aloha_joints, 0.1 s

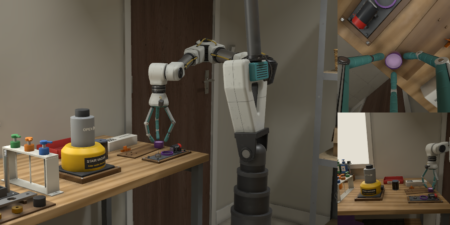R joints 109 27 -105 129 94 -77 90, 438 3 44, 0 0 -100, 98 18 0, 49, tips 0 -31 198, 27 16 199, -26 15 198. Torso joints 279. Camera -714 1764 507, 52 -84 -16, -85 -53 0
[1.894, 0.479, -1.824, 2.258, 1.633, -1.336, 1.570, 0.28, 0.000, -0.031, 0.198, 0.027, 0.016, 0.199, -0.026, 0.015, 0.198, 0.279]

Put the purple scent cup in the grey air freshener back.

[1.877, 0.475, -1.838, 2.259, 1.605, -1.328, 1.578, 0.31, 0.000, -0.034, 0.199, 0.029, 0.017, 0.199, -0.029, 0.017, 0.199, 0.277]
